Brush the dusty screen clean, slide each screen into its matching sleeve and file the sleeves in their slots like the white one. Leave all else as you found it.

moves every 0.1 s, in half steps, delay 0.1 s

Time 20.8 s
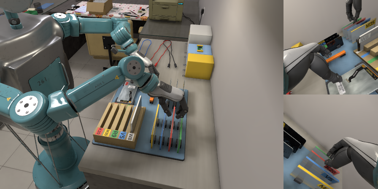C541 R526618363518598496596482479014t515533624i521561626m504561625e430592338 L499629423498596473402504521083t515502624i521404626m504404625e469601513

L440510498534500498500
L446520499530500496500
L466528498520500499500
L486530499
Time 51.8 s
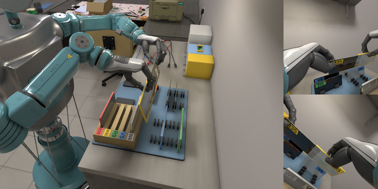C541 R502596370543590491589456485002t517540622i523557624m505556623e418586321 L513599412514561422413546520000t518458621i524445624m506446622e465599522

L486500437e525506444
L486500437e523504444
L488500441e521504445
L489502451
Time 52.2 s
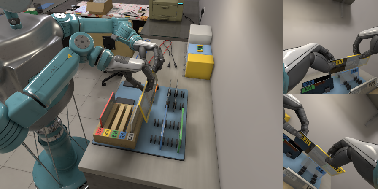C541 R502596370543590491589456485002t517540622i523557624m505556623e418586320 L509599397514561422413546520000t518458621i524445624m506446622e471601508

L492500464
L495498482
hold
L500500500
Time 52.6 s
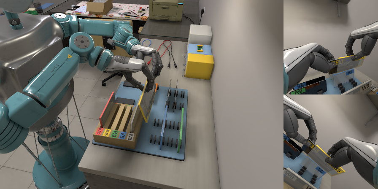C541 R502596370543590492589456485001t517540622i523557624m505556623e418586321 L508599390514561422413546520000t518458621i524445624m506446622e472602503

hold
Lt498502500i500496500m500494501
Lt498507500m501495500
Lt498506500i499495500m501495500
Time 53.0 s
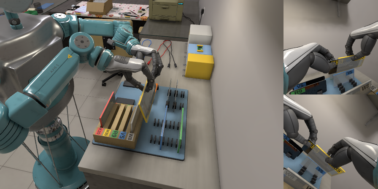C541 R502596370543590492589456485001t517540622i523557624m505556623e418586320 L508599390514561422413546520003t517460621i524442624m506442622e472602503

Lt499506500i499495500m501495500
Lt498504501m499495502
Lt498503502i499498501m498498502
Li499501501
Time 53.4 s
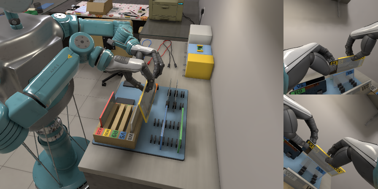C541 R502596370543590492589456485001t517540622i523557624m505556623e418586320 L508599390514561422413546520014t515466622i522437624m506437624e472602503

Lt499502501m499501501
Lt500501501i499501501
Lt500501501
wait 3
L503500512
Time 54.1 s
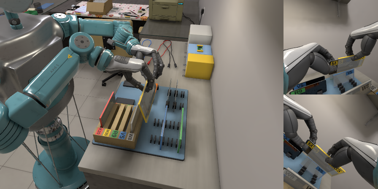C541 R502596370543590492589456485001t517540622i523557624m505556623e418586320 L508599390514561422413546520015t514468624i521438626m505438625e472602503

L508500528
L515496541
L521492541
L519492511
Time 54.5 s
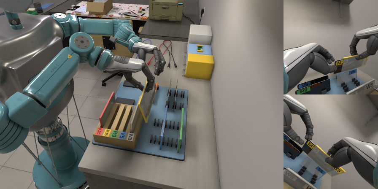C541 R502596370543590492589456485001t517540622i523557624m505556623e418586320 L511598397514561422413546520015t514468624i521438626m505438625e471601509

L511494477
L499496460e512494465
L494498462
L494500472
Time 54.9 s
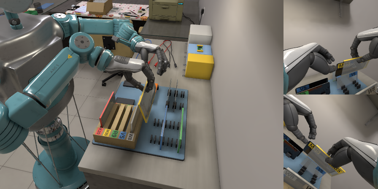C541 R502596370543590491589456485001t517540622i523557624m505556623e418586320 L511597391514561422414546521015t514468624i521438626m505438625e473600504

L497500484
L499500492
L500500500
L501500512
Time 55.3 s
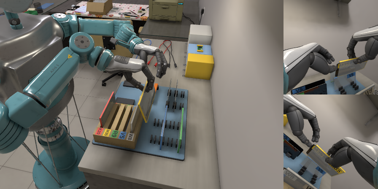C541 R502596370543590491589456485001t517540622i523557624m505556623e418586320 L511597389514561422413546520015t514468624i521438626m505438625e473601502

R498498502 L506500528
R488500505500500502500 L517502553500500504500
R475502510501500508500 L531508572503500510500
R453504517503500516500 L545518579505500518500e482470559
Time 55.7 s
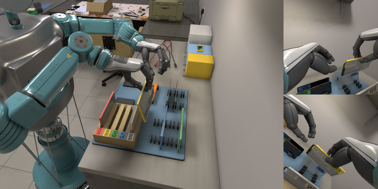C541 R500596370542590492589457485001t517540622i523557624m505556623e418586320 L513598397513561422413544520015t514468624i521438626m505438625e472600507

R433506524503498522500 L557526577508500526500
R420508527504498526500e496480498 L563526574510502529500
R418510527506500528500e498482500 L565528572510502529500
R426520527506500526500e500490502 L565528572508500530500
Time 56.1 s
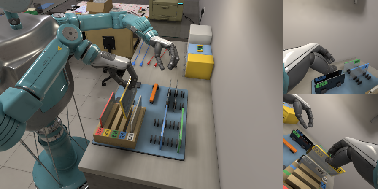C541 R485598376527596495595472485001t517540622i523557624m505556623e417583320 L525603413501567426406526523015t514468624i521438626m505438625e469594517

R439534524503500522500 L563530572508500532500
R465548512501500514500 L562532568508500530500
R486556505 L556538559508502528500
R498550500 L538552536507502520500
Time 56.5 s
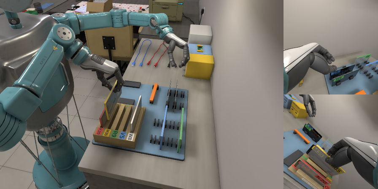C541 R475606380515599497598485484001t517540622i523557624m505556623e417584320 L539610428486570430403504524015t514468624i521438626m505438625e469592517

R500536500 L521562511505500512500
R500518500 L508554498
L502538494
L498520494
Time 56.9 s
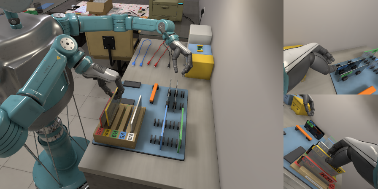C541 R474612380515599497598485484001t517540622i523557624m505556623e417589319 L542622430480571432403496525015t514468624i521438626m505438625e470597512

hold
hold
hold
R502502500
R502504498500498502500
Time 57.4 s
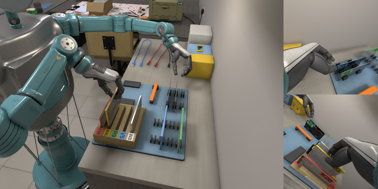C541 R474612380515599497598485484001t517540622i523557624m505556623e417588319 L542623430480571432403496524015t514468624i521438626m505438625e470597512

R502508498500496504500
R502508498500496506500
R500508500
R500508500
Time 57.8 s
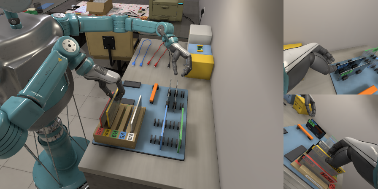C541 R475614380512599498598488486001t517540622i523557624m505556623e417589319 L542623430480571432403496524015t514468624i521438626m505438625e470597512

R500510500
R500510500
R500510500
R500510500
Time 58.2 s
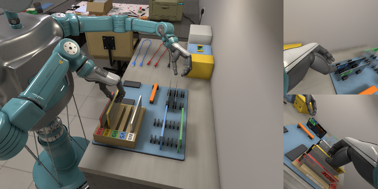C541 R475616380512599498598488486001t517540622i523557624m505556623e417590319 L542623430480571432403496524015t514468624i521438626m505438625e470597512

R500510500
R500510500
R500510500
R500510500
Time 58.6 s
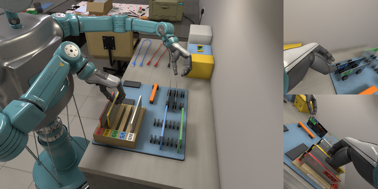C541 R475618380512599498598488486001t517540622i523557624m505556623e416592319 L542623430480571432403496524015t514468624i521438626m505438625e470597512

R500510500
R500510500
R500510500
R500510500
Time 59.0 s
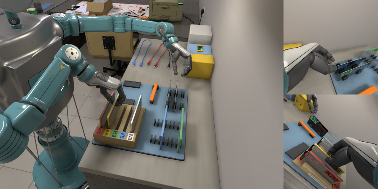C541 R475620380512599498598488486001t517540622i523557624m505556623e416593318 L542623430480571432403496524015t514468624i521438626m505438625e470597512

R500508500
R500506500
hold
R500502500
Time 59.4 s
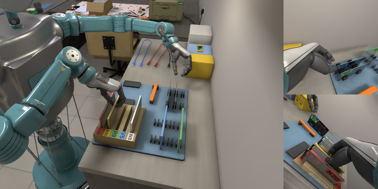C541 R475622380512599498598488486001t517540622i523557624m505556623e416594318 L542623430480571432403496524015t514468624i521438626m505438625e470597512

R500502500
hold
hold
Rt498494500i500504500m500505500
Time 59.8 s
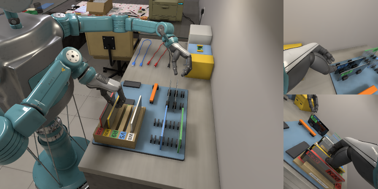C541 R475622380512599498598488486001t517540622i523557624m505556623e416594318 L542623430480571432403496524015t514468624i521438626m505438625e470597512

Ri499505500m501505500
Rt498494500
Rt499495500i499504500m501505500
Rt499498501m499503501
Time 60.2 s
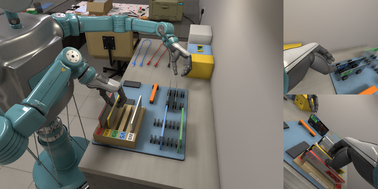C541 R475622380512599498598488486012t516534622i522561624m506561623e416594318 L542623430480571432403496524015t514468624i521438626m505438625e470597512

Rt499499502i500501501m499501502
Ri500498501m499499502
Rt499500501m499499501
Ri499499501
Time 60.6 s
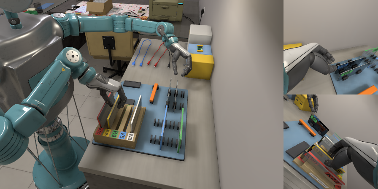C541 R475622380512599498598488486015t514532624i522562625m504562625e416594318 L542623430480571432403496524015t514468624i521438626m505438625e470597512

Rt500499500
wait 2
R500486500t501500500
R500470500
R506450498
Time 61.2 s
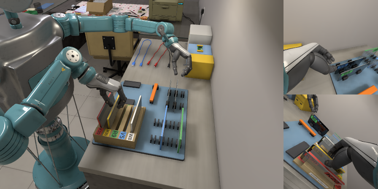C541 R475621380512599498598488486016t514532624i521562625m504562625e416594318 L542623430480571432403496524015t514468624i521438626m505438625e470597512

R520444493500502500500e506464506
R553460485500504498500e508472507
R585488477500504496500
R600502470500504496500
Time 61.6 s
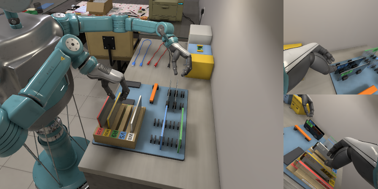C541 R480612378512599498598487485016t515532624i521562625m504562625e417588320 L542622430480571432403496524015t514468624i521438626m505438625e470597512

R602504468500504496500
R602504468500506494500
R602506470500506494500
R600512470500504494500e526500538
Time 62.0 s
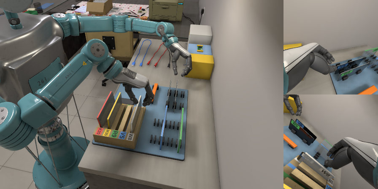C541 R504612370515599497597485481016t515532624i521562625m504562625e424589327 L542623430480571432403496524015t514468624i521438626m505438625e470597512

R588518472500504494500e526498538
R557526482
R526532492
R508522498
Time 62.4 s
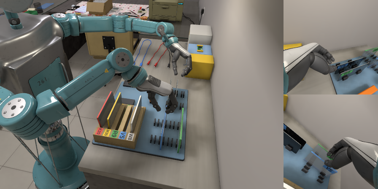C541 R519616365517599497596483479016t515532624i521562625m504562625e427590332 L542623430480571432403496524015t514468624i521438626m505438625e470597512

R502510500
hold
R500500500
R500500498 L500502498
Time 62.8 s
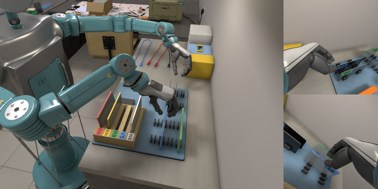C541 R520618365517598497596482479016t515532624i521562625m504562625e427591333 L542623430480571432403496524015t514468624i521438626m505438625e470597512

R500508498 L497508490500500502500
R500518498 L495516482
R502526498 L494524476
R500526500 L494526476
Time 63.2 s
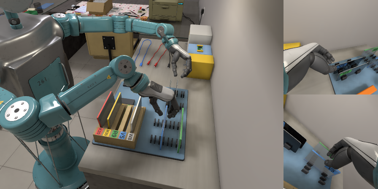C541 R520621365518598496596482479016t515532624i521562625m504562625e427593332 L541625427479571432403495524015t514468624i521438626m505438625e471598510

R500524500 L495524478
R500518500 L495520480
R500512500
L500504496
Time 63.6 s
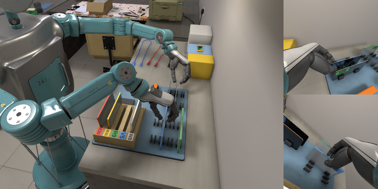C541 R520625365518598496596482479016t515532624i521562625m504562625e427594332 L540629423479571432403495524015t514468624i521438626m505438625e471600509

L500500500
hold
Lt500493500i500504500m499505500
Lt503482494i500509497m500509496
Lt503482493i500510497m500509496
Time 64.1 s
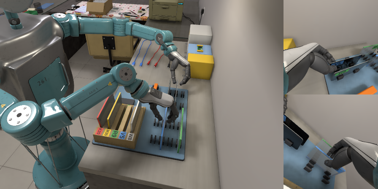C541 R520626365518598496596482479016t515532624i521562625m504562625e427595332 L540630423479571432403495524009t514465624i521440626m504441625e471600509

Lt504482492i500509496m501509495
Lt503483491i500509496m501508495
Lt503483491m501508495
Li500509496m500508495
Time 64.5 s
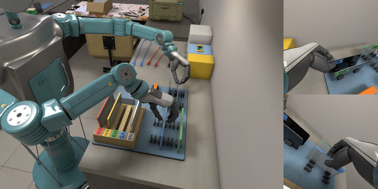C541 R520626365518598497596482479016t515532624i521562625m504562625e427595332 L540630423479571432403495524000t516457621i522444624m505445622e471600509

hold
hold
Li499508497
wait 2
Rt501510499i500491497m500491496
Rt503518494i501491497
Rt503518493i500491497m501491496
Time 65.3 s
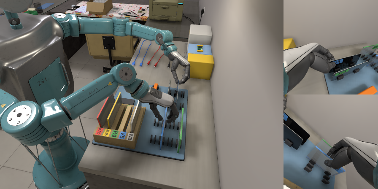C541 R520626365518598497596482479011t515534624i521560625m504560624e427595332 L540630423479571432403495524000t517457621i524444624m505445622e471600509

Rt503518492i500491496m501492495
Rt502518492
hold
Rm500492496
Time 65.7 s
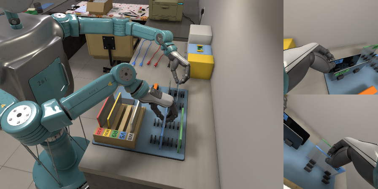C541 R520626365517598497596482479002t517539622i522556623m505556622e427595332 L540630423479571432403495524000t517457621i524444624m505445622e471600509

hold
hold
R500486500 L500486500
R500470500 L500472500
R500452500 L500454500
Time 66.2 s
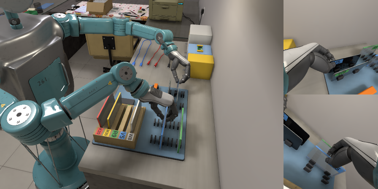C541 R520623365517598497596482479002t517539622i522556623m505556622e427594332 L540627423479571432403495524000t517457621i524444624m505445622e471599509

R500440500 L500442502
R500420500 L500424500e504458498
R494406502498500498500 L496410500
R472410508497498488500e489456485 L480410503495500490500
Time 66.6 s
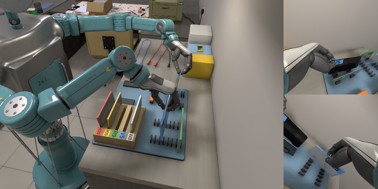C541 R520609365518598497596482479002t517539622i522556623m505556621e428588333 L540614423479571432403495524000t517457621i524443624m505445621e472594508

R447428513495496478500 L460426507493498478500
R429458517492496472500 L446454509490496471500
R427480519492496470500 L438478508490496467500
R443494516494496476500 L436494508488496467500
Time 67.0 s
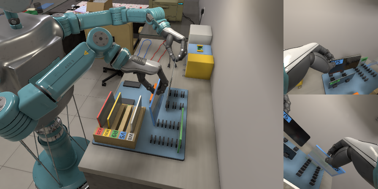C541 R507596368536593492591463483002t517539622i522556623m505556621e421584324 L531601425495569428404516521000t517456621i524443624m505445621e467590521

R461498510497496484500 L436496508488496467500
R480500505499498492500 L436496508488496467500
L440494506488498469500
L456496505491498477500
